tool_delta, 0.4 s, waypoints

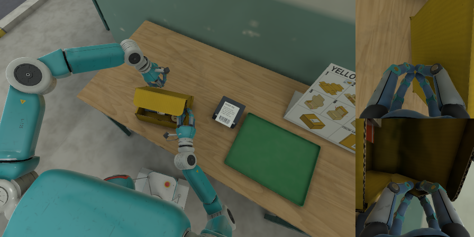R 13 693 318, 4 -3 100, 55 -83 -5, 13, tips 0 -12 124, 11 0 123, 0 14 123, -10 0 123. L -98 652 443, 37 93 4, 42 -13 -90, 6, tips 0 10 122, 9 0 121, 0 -9 121, -10 0 121. Base. Camera 1632, -3 92 38, 100 4 0

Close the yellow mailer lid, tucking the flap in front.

R500498501501500499513t500495499i505500500m500507500r493500500 L500500500500500500505t500502502i504500502m500497502r499500501 B500500500
